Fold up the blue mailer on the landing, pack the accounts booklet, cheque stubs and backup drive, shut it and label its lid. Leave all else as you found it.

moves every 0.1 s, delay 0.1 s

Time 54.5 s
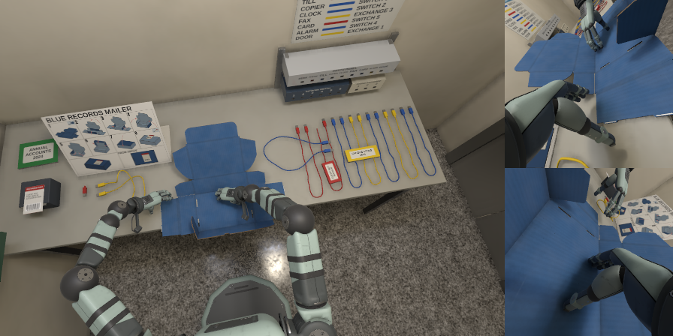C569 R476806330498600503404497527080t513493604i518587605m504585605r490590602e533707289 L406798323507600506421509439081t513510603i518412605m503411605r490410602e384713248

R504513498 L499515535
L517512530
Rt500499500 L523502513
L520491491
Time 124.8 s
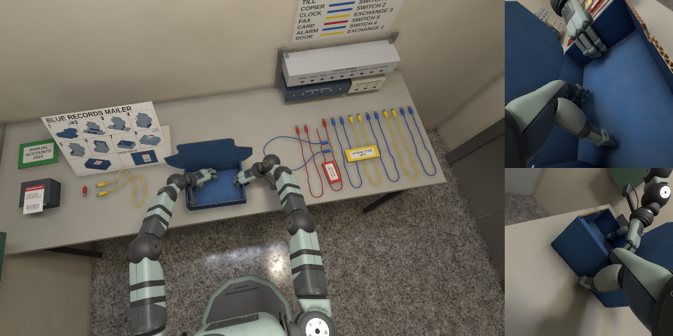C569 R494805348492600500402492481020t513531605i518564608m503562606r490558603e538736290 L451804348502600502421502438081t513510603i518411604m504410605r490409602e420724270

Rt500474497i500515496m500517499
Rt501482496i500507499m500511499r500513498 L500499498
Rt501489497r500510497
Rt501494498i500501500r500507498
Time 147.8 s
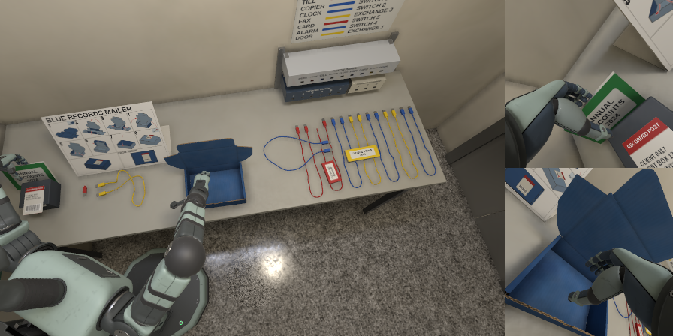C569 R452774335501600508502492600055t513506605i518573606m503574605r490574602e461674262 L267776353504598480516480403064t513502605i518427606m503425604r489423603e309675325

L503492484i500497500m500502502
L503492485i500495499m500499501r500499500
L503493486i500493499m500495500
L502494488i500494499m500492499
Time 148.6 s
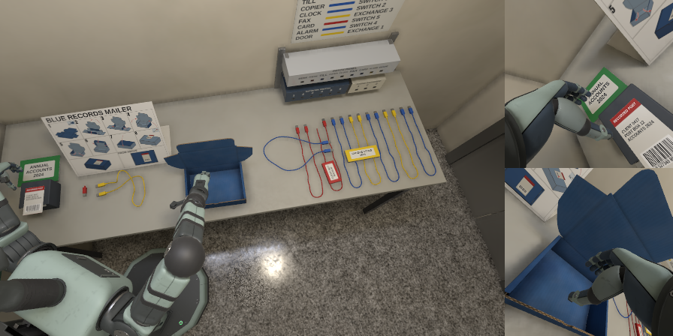C569 R452774335501600508502492600055t513506605i518573606m503574605r490574602e461674262 L269772342505597478516477404069t513502605i518420605m504420605r489419602e312670321

hold
hold
L497509518
L493519538
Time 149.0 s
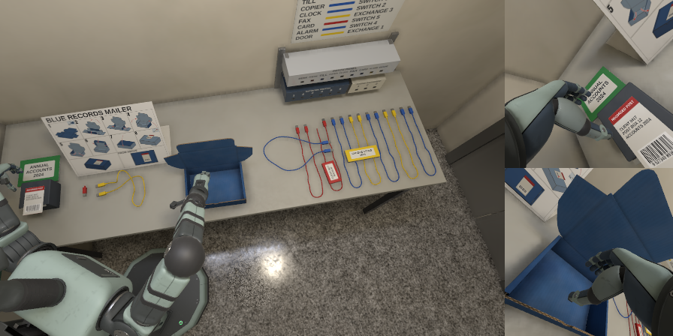C569 R452774335501600508502492600055t513506605i518573606m503574605r490574602e461674262 L270772341505597478516477404070t513502605i518420606m504420605r489419602e311670320

L491523547
L491523547
L492523545
L493523542
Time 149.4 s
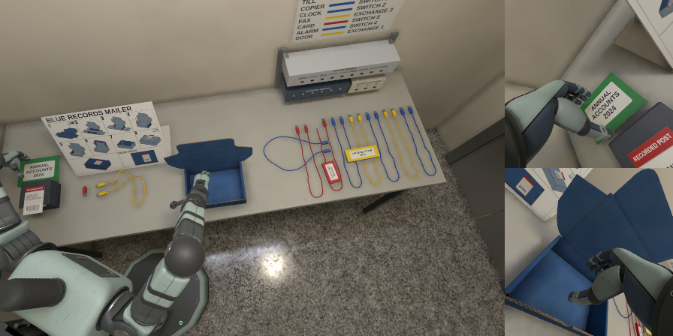C569 R452774335501600508502492600055t513506605i518573606m503574605r490574602e461674262 L266781360505597477516476404070t513502605i518420606m504420605r489419602e307680328

L495527533
L497530522
L498529510
L499525502
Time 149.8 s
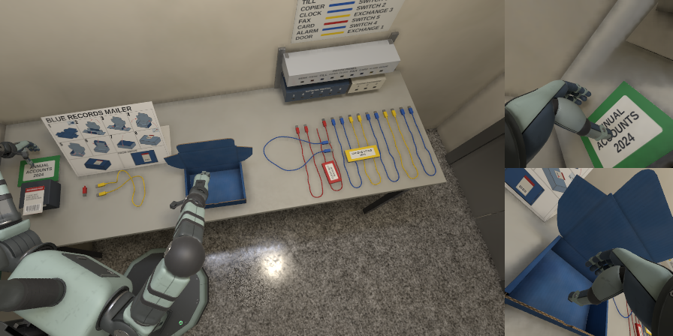C569 R452774335501600508502492600055t513506605i518573606m503574605r490574602e461674262 L263794376505597477516476404070t513502605i518420606m504420605r489419602e301693334

L501518498
L501512495
L502506490
L503502486
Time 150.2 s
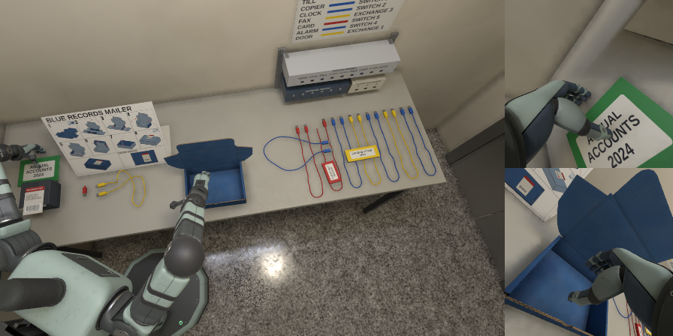C569 R452774335501600508502492600055t513506605i518573606m503574605r490574602e461674262 L263803376505597477516477404070t513502605i518420606m504420605r489419602e299700335

L503499485
L503498485
L502498488
L502499491
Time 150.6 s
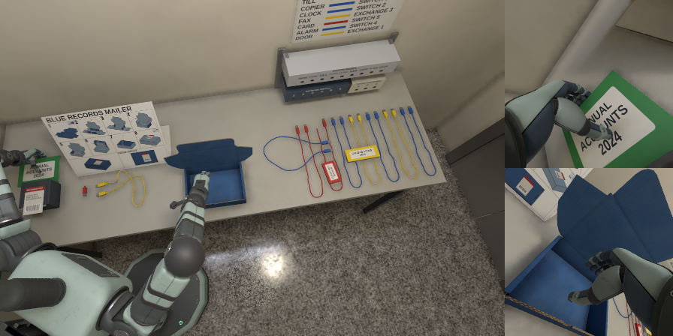C569 R452774335501600508502492600055t513506605i518573606m503574605r490574602e461674262 L264804370505597478516477404070t513502605i518419606m504419605r489419602e300698335

L502500492
L502499493
L501499495
Li500501500
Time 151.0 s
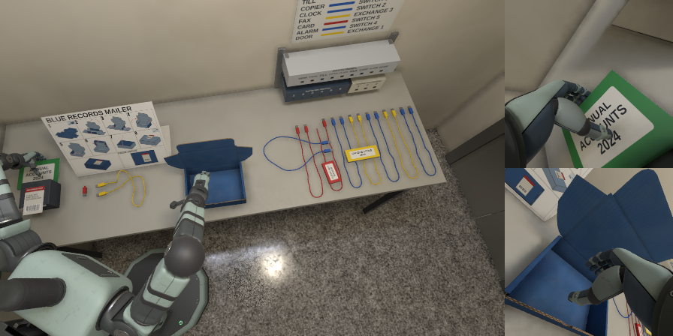C569 R452774335501600508502492600055t513506605i518573606m503574605r490574602e461674262 L265804367505597478516477404071t513502605i518419605m503418605r489419602e300697335

hold
Li500502500m500502500
hold
L501498497m500503500r501501500
L501496497i500503500
L501493497
L501491496i500503501
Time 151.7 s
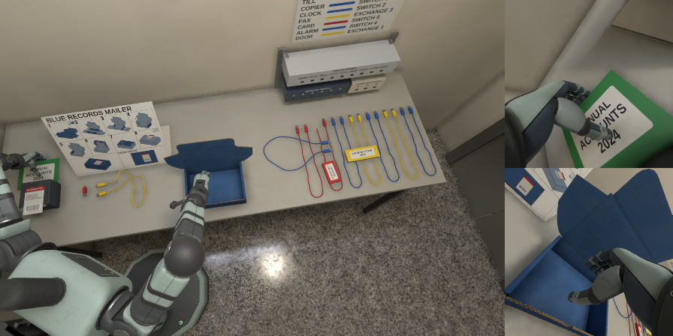C569 R452774335501600508502492600055t513506605i518573606m503574605r490574602e461674262 L265803367505597478516477404071t513502605i518418605m503418605r490418602e300696335

L501489495i500503501m500504501
L501488494i500504501r500502501
L501486494
L501485493i500505501m500506500
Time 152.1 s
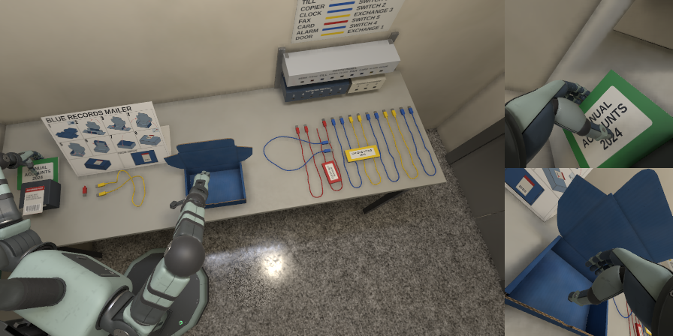C569 R452774335501600508502492600055t513506605i518573606m503574605r490574602e461674262 L265799367505597478516478404072t513502605i518418605m503417605r490418602e301693334

L502485491i500505501
L502485490i500505501m500506500
L502485489i500506501r499502500
L502485487
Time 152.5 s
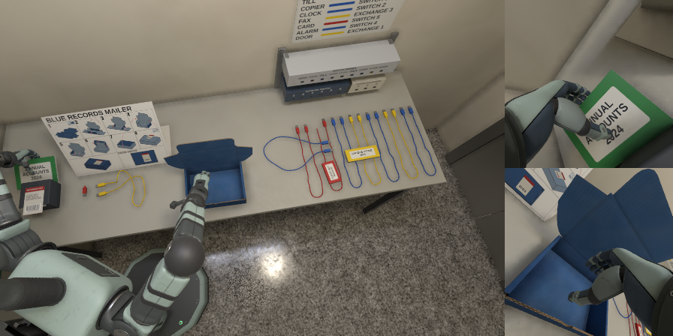C569 R452774335501600508502492600055t513506605i518573606m503574605r490574602e461674262 L265792365504598478516478404072t513502605i518418605m503418605r490419603e304688332

L502486486m500507500
L502487486i500507501
L502488485
L503489484m500507500
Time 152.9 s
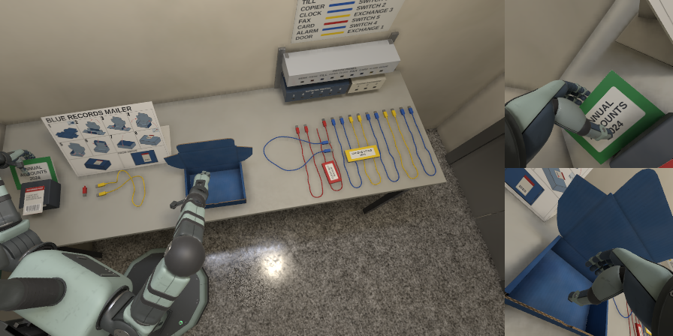C569 R452774335501600508502492600055t513506605i518573606m503574605r490574602e461674262 L266786362504598479516479404071t513502605i518418605m503418605r489419602e306683329

L503489483496499499500r501500500
L503489483494499499500m500508500r501499500
L503490483493500498500
L503492483493500498500
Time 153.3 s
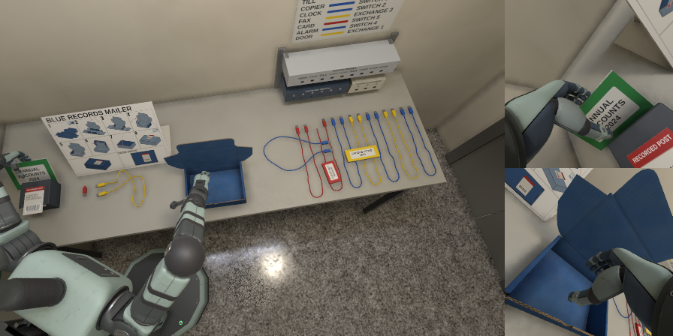C569 R452774335501600508502492600055t513506605i518573606m503574605r490574602e461674262 L267780357504597477516476404070t513502605i517420605m503418605r490420602e309678327

L502493483493500498500m501508501
L502494483492499498500
L503496483492499498500i501502500
L503497484493500499500i501500500m500505502
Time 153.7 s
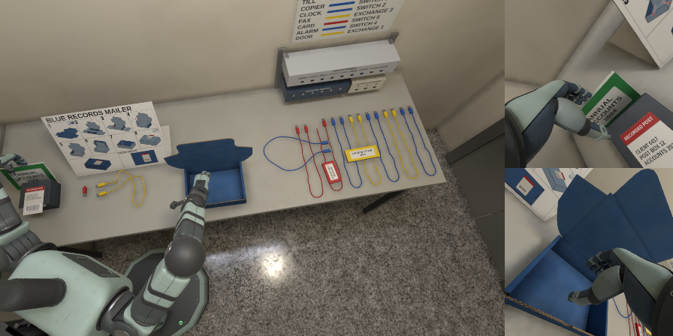C569 R452774335501600508502492600055t513506605i518573606m503574605r490574602e461674262 L268775352506595469516469406067t513502605i518423606m503422604r490419602e311675325

L503498485494500499500i500498500m500502502
L503499486494500498500i500497500
L502499488495500498500i500496500m500495502
L502500491496500499500m501493502
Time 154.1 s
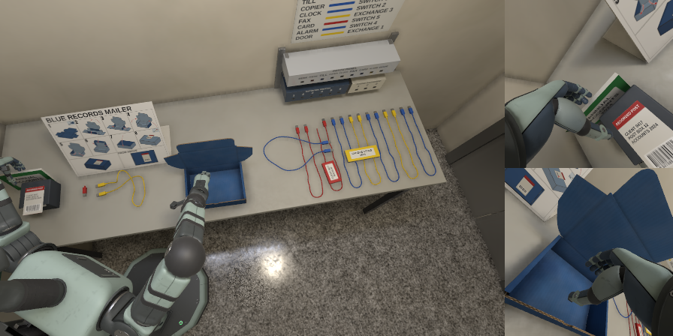C569 R452774335501600508502492600055t513506605i518573606m503574605r490574602e461674262 L269773346507592463515462409064t513502605i518423606m503429605r490419602e313674324

L501500493497500499500i500498499m501491501
L501501495497500499500m500490501
L501502496m500489500
Lm500489500e502504504
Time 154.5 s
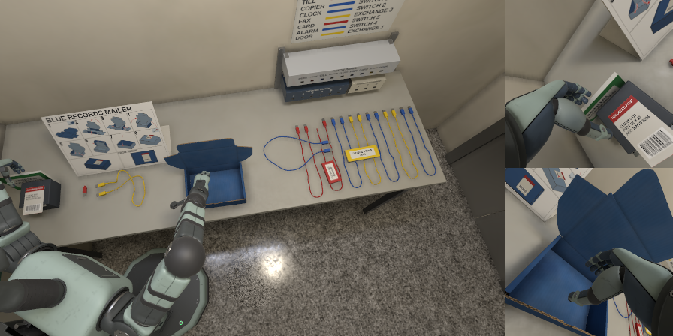C569 R452774335501600508502492600055t513506605i518573606m503574605r490574602e461674262 L269772344508591459515459410067t513502605i518420605m504425606r490419602e314673324

Lm500489500
Lm500490500
hold
L500503499494500498500
